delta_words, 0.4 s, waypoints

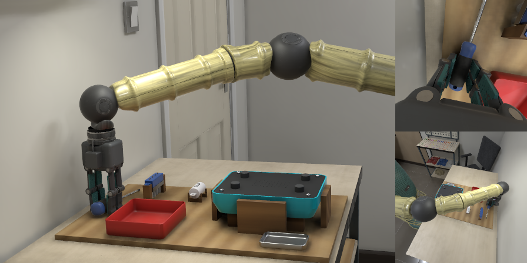R -230 455 1418, 0 100 0, 91 0 -40, 32. Base. Camera 1339, -1 20 98, 100 4 0

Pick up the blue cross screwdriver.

R right 1 up 34 tipaway 0 close 32
